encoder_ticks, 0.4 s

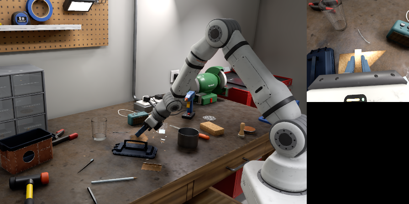R joints 44 41 110 112 19 44, 561 -391 927, 62 -18 -76, -27 -96 0, 18. Torso joints 556. Camera 466 849 1481, 3 -95 -31, -100 -4 4
2549,2517,3296,3324,2267,2553,18,556

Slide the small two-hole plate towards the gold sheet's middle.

2547,2525,3292,3336,2263,2541,11,556
